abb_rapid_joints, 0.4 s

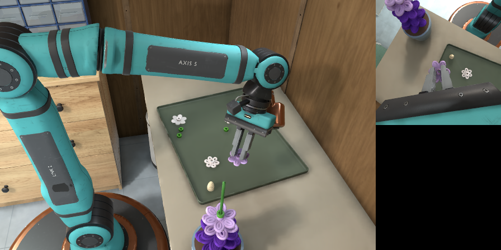R joints 13 -9 112 -18 94 -45, 469 -165 151, -34 -24 -91, -55 84 -1, 14. Camera 129 -660 785, 28 68 -67, 93 -38 -1
MoveAbsJ [13.0,-9.0,111.9,-18.0,94.0,-44.8], vmax, fine, tool0;
g_MoveTo 13.6;

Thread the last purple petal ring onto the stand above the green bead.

MoveAbsJ [20.1,-12.1,105.5,-20.7,100.9,-54.7], vmax, fine, tool0;
g_MoveTo 13.1;
